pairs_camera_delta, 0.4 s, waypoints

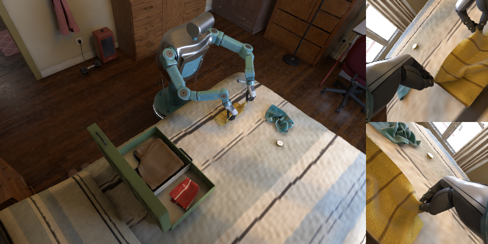R 356 -31 1750, -10 59 80, 78 55 -31, 0, tips 15 34 125, 23 48 125, 5 48 126. L 513 -174 1828, -11 56 82, -48 -76 45, 0, tips 14 -40 125, 21 -51 126, 4 -43 123. Base. Camera 1409, 7 -61 -79

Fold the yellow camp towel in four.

R: position x=-23 y=-29 z=-18 rotation rx=+0.6 ry=+0.2 rz=+1.5 thumb thumb_x=+2 thumb_y=+22 thumb_z=-8 index index_x=-4 index_y=-13 index_z=-6 middle middle_x=+0 middle_y=-7 middle_z=-4 | L: position x=-11 y=-17 z=-4 rotation rx=-0.1 ry=+0.3 rz=+0.4 thumb thumb_x=+3 thumb_y=-21 thumb_z=-8 index index_x=-2 index_y=+14 index_z=-6 middle middle_x=+0 middle_y=+2 middle_z=-1 | base forward=+0 left=+0 turn_left=+0.0
